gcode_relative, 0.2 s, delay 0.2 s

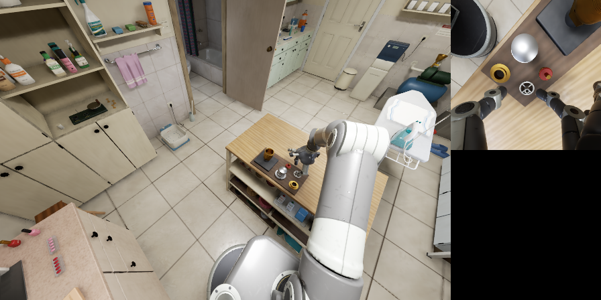R 685 145 121, 1 1 -100, 82 58 2, 57, tips 0 -50 176, 30 124 157, 0 30 178, -30 124 157. Base. Camera 0 202 942, 49 37 -78, 60 -80 0

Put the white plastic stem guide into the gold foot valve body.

G91 G1 X5.7 Y-5.7 Z-10.2 A-0.3 B-0.3 C-1.0 S32.4
M100 (thumb) 0.0 7.0 0.1
M100 (middle) 0.0 -1.4 0.0
